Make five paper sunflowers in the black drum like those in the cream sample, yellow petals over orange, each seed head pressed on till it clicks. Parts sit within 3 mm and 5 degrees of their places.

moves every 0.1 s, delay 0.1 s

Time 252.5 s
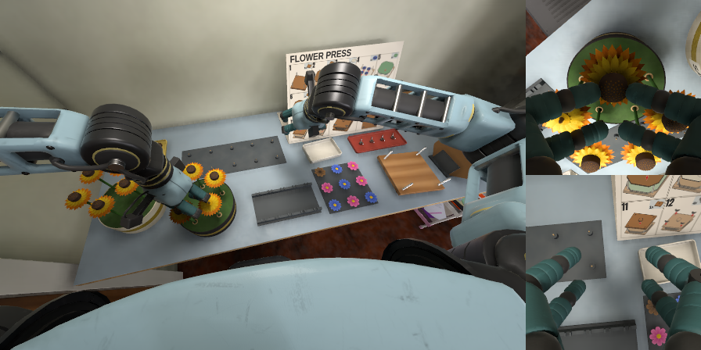C560 R526593347493584555599500512058t519463631i519537631m481537631r481463631e603556296 L454599288500600500407501538018t519517609i519483609m481488606r481512606e385525261

Li500498499
hold
L500500499m500496501r500504501
Lm500496502r500504502
L500498499m500496502
L500494499i500500501m500497502r500503502
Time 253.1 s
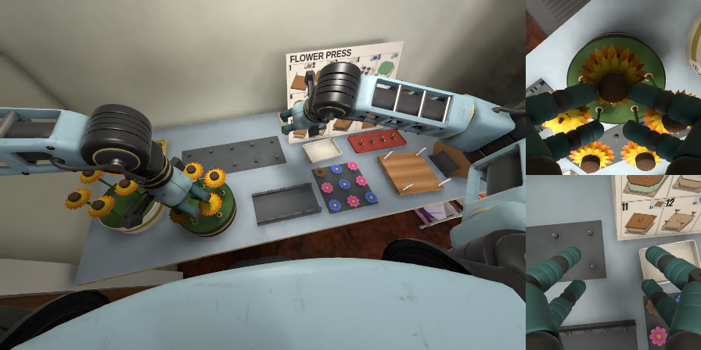C560 R526593347493584555599500512058t519463631i519537631m481537631r481463631e603556296 L454599288500600500407501538024t519520609i519480608m481483606r481517606e385525261

L500490499r500502502
L500487499
L500489499m500499501
hold
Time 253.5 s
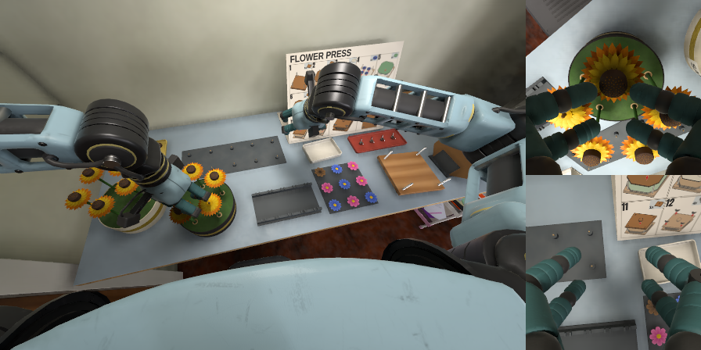C560 R526593347493584555599500512058t519463631i519537631m481537631r481463631e603556296 L454597288501600500407501538024t519520609i519480609m481481608r481519609e385525260

hold
hold
hold
L500499499t500495500i500505500m500505500r500495500
L500499499501500501500
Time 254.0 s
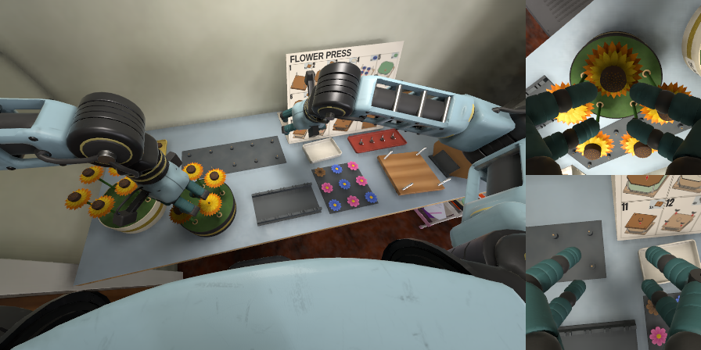C560 R526593347493584555599500512058t519463631i519537631m481537631r481463631e603556296 L454595288500600500407501538024t519520609i519480609m481480609r481520609e384524260

Lt500495500i500505500m500505500r500495500
L500500499t500495500i500505500m500505500r500495500
L500501499t500495500i500505500m500505500r500495500
Lt500495500i500505500m500505500r500495500
